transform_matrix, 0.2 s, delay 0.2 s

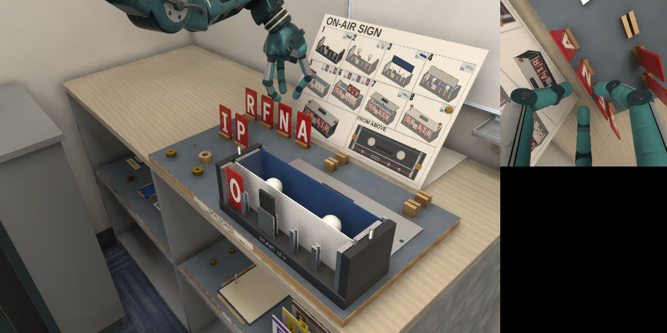R 572 236 137, 1 0 -100, -75 66 0, 33, tips 0 -25 152, 21 12 153, -22 12 152. Base. Camera 201 -598 555, 25 78 -57, 94 -34 -6
matrix: -0.660 -0.751 0.006 0.572 -0.751 0.660 0.000 0.236 -0.004 -0.004 -1.000 0.137; gripper: 0.033; thumb: 0.000 -0.025 0.152; index: 0.021 0.012 0.153; middle: -0.022 0.012 0.152
base: 0.000 0.000 0.000

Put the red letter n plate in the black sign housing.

matrix: -0.660 -0.751 -0.003 0.573 -0.751 0.660 0.000 0.236 0.002 0.002 -1.000 0.113; gripper: 0.022; thumb: 0.000 -0.020 0.152; index: 0.016 0.009 0.153; middle: -0.018 0.010 0.152
